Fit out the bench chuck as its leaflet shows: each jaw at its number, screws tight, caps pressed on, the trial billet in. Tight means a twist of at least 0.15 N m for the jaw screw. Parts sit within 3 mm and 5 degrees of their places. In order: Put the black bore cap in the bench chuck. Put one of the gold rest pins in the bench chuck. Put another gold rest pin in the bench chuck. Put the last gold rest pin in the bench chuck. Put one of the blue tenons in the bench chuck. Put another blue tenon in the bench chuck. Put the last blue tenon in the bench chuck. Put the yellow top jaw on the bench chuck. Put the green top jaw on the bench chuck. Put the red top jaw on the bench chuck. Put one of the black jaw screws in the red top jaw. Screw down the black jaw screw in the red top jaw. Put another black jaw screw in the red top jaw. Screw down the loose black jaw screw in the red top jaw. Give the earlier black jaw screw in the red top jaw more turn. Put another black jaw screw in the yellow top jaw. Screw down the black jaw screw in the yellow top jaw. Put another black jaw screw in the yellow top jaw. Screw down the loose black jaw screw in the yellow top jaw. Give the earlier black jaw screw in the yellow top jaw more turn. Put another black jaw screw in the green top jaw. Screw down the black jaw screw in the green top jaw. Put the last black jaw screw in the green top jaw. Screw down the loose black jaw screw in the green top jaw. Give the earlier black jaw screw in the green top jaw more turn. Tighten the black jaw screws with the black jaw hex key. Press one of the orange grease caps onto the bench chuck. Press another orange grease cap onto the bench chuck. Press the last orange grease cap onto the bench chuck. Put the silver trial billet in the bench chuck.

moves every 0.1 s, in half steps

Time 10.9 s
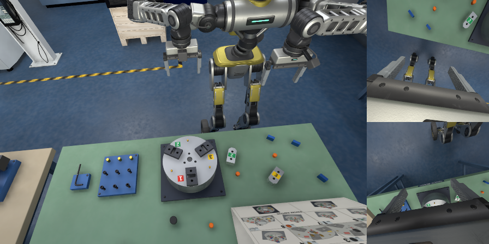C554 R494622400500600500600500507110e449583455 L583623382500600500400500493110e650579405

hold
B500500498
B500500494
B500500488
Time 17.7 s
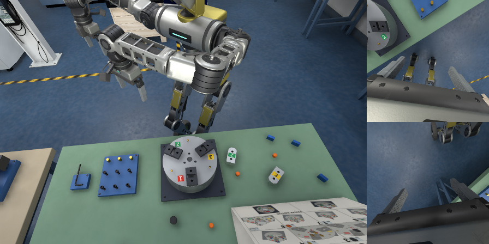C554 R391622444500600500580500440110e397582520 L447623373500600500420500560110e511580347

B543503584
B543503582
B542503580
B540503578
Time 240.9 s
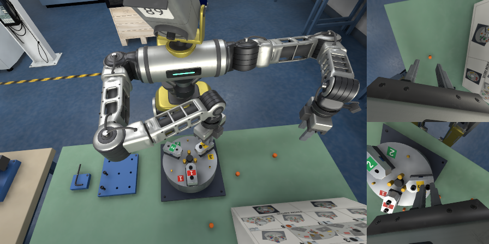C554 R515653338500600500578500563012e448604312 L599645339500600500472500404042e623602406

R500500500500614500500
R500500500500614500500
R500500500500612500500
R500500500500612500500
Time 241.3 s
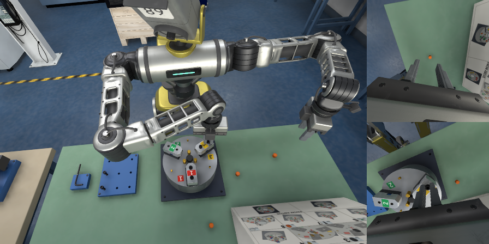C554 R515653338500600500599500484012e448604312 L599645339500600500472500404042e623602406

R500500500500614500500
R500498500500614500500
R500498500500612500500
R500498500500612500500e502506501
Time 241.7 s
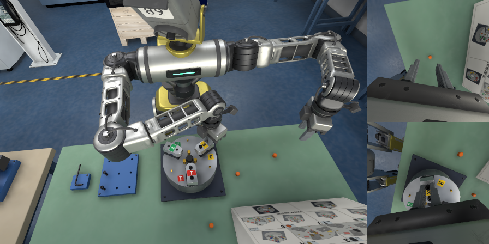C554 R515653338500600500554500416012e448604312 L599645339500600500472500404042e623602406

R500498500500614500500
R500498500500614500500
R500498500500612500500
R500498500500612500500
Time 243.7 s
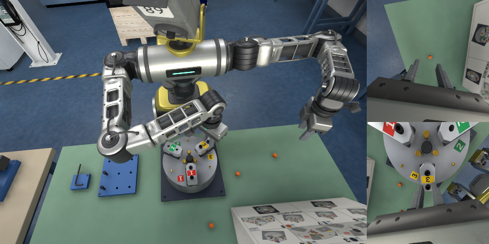C554 R515653338500600500428500570020e449609312 L599645339500600500472500404042e623602406

hold
R500500500500476500500
R500500500500436500500
R500500500500408500500
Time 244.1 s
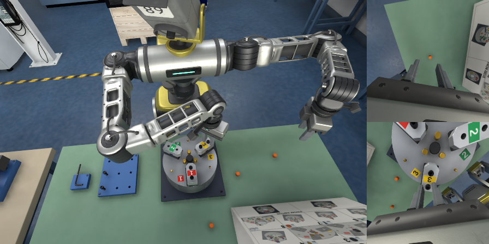C554 R515653338500600500411500545020e449608312 L599645339500600500472500404042e623602406

R500500500500398500500
R500500500500396500500
R500500500500396500500
R500500500500396500500
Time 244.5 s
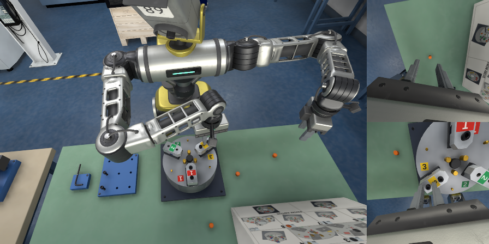C554 R516653338500600500405500470020e449607312 L599645339500600500472500404042e623602406

R500500500500396500500
R500500500500396500500
R500500500500396500500
R500500500500396500500
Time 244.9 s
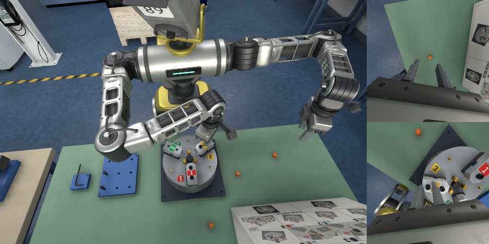C554 R516653338500600500452500412020e449605312 L599645339500600500472500404042e623602406

R500500500500398500500
R500500500500398500500e500504500
R500500500500396500500
R500500500500396500500
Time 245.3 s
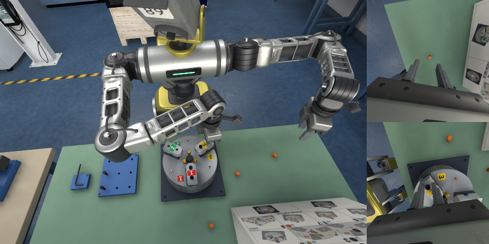C554 R516653338500600500527500404020e449605312 L599645339500600500472500404042e623602406

R500500500500396500500
R500500500500396500500
R500500500500396500500
R500500500500396500500
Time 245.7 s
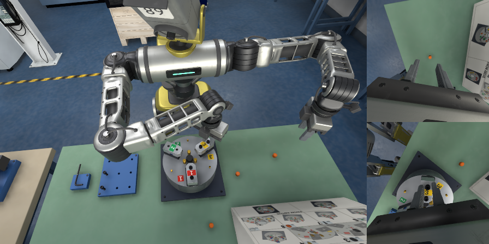C554 R516653338500600500586500449020e448604312 L599645339500600500472500404042e623602406

R500500500499396502500
R500500500499396502500
R500500500502398501500
R500500500502398501500
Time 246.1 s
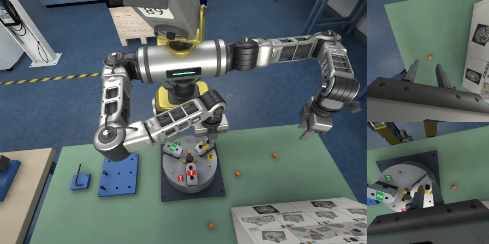C554 R515653338500600500597500523020e449604312 L599645339500600500472500404042e623602406

R500500500500396500500
R500500500500410500500
R500500500500436500500
R500500500500464500500
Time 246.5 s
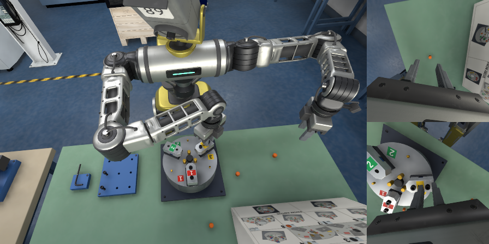C554 R516653338500600500569500573020e449603312 L599645339500600500472500404042e623602406

hold
hold
R500500500500500500500
R500500500500500500480
hold
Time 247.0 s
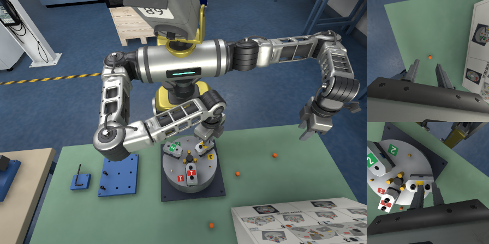C554 R515653338500600500567500575011e449603312 L599645339500600500472500404042e623602406

hold
hold
R500502500500524500500
R500502500500566500500
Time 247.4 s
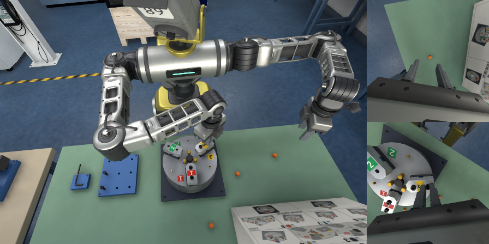C554 R515653338500600500576500565010e449603312 L598645339500600500472500404042e623602406

R500502500500596500500
R500502500500606500500e500508500
R500502500500606500500
R500500500500606500500
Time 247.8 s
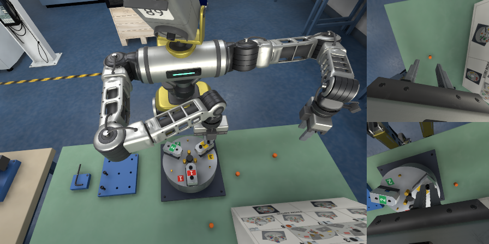C554 R515653338500600500600500494010e449604312 L598645339500600500472500404042e623603406

R500500500498608499500
R500500500498608499500
R500500500500606500500
R500500500500606500500e500508500
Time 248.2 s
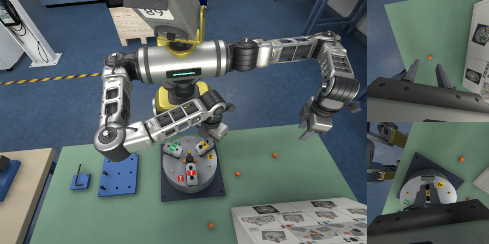C554 R515653338500600500566500425010e449604312 L599645339500600500472500404042e623603406

R500500500500606500500
R500500500500608500500
R500500500498608499500
R500500500498606499500
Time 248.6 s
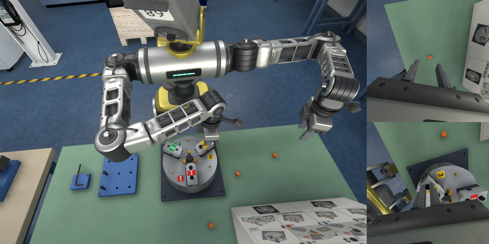C554 R515653338500600500492500400010e449605312 L599645339500600500472500404042e623603406

R500500500500606500500
R500500500500606500500e500508500
R500500500500608500500 Le499496502
R500500500500608500500e499510502
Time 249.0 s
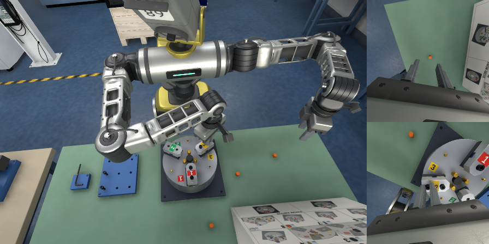C554 R515653338500600500424500435011e449606312 L599645339500600500472500404042e623603406

R500500500498608499500
R500500500498608499500
R500500500500608500500
R500500500500608500500
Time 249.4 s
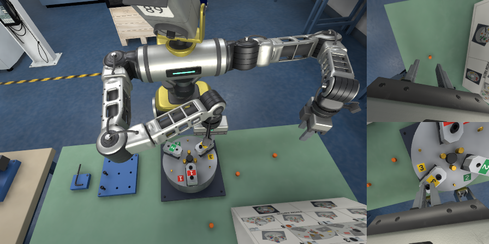C554 R515653338500600500400500509011e449608312 L599645339500600500472500404042e623601406

R500500500500606500500
R500500500500606500500
R500500500500584500500
R500500500500542500500
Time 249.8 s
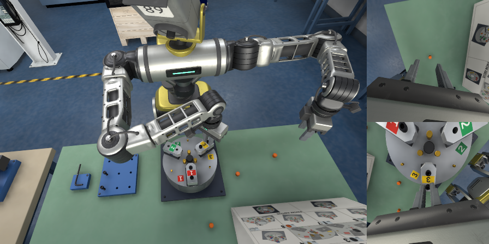C554 R515653338500600500426500568012e449609312 L599645339500600500472500404042e623601406

R500500500500512500500
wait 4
R500502500
hold
hold
R500502500500500500510
R500502500500500500508
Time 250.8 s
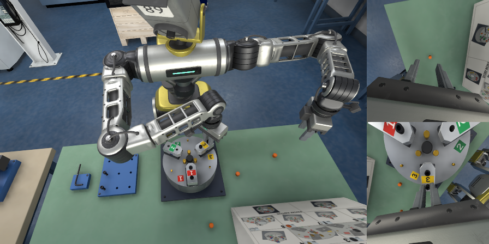C554 R515653338500600500428500569013e449609312 L599645339500600500472500404042e623601406

hold
hold
hold
hold
R500494500500458500500
